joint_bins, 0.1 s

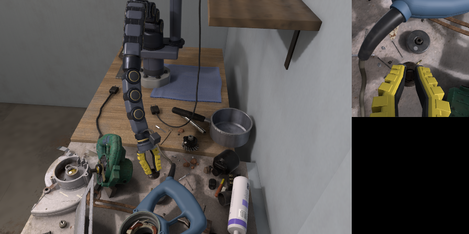R joints 10 24 -9 16 -110 -7 -86, 607 84 59, 49 33 -80, 55 -84 -1, 7. Camera 1140 189 710, -77 -5 -64, -8 100 2

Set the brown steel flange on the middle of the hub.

126 129 129 127 120 128 134 6
